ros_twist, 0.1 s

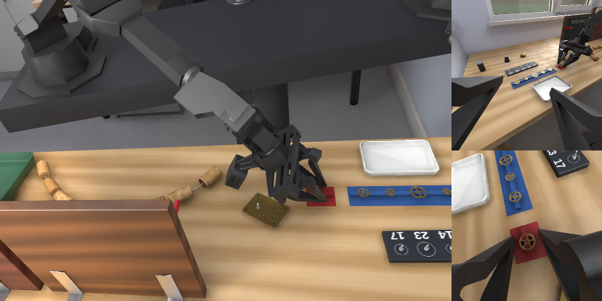R 465 49 17, 15 56 -81, 97 -24 1, 33. L 351 363 143, 76 -58 -30, -65 -69 -31, 66. Camera 887 -72 526, -74 -4 -67, 8 98 -16

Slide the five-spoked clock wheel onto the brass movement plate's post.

right_twist: {linear: {x: -0.008, y: -0.018, z: -0.004}, angular: {x: -0.07, y: 0.02, z: 0.24}}
right_gripper: {position: 0.033}
left_twist: {linear: {x: 0.000, y: 0.000, z: 0.000}, angular: {x: 0.00, y: 0.00, z: 0.00}}
left_gripper: {position: 0.066}
